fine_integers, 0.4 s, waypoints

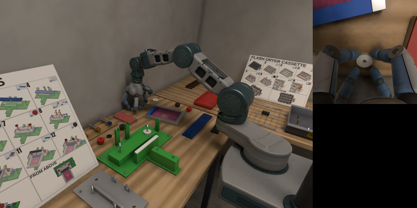R 746 -90 25, 10 0 -99, 70 71 7, 40, tips 0 -30 157, 30 0 158, 0 30 157, -30 0 158. Base. Camera 78 683 551, 50 -75 -44, -82 -57 5
74571,-9002,2497,11639,28150,628,4048,0,-2981,15738,2961,0,15784,0,2967,15709,-2951,0,15774,0,0,0

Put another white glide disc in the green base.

74546,-8990,2148,11636,28141,627,3829,0,-2733,15736,2665,0,15732,0,2771,15707,-2655,0,15721,-3,0,-2
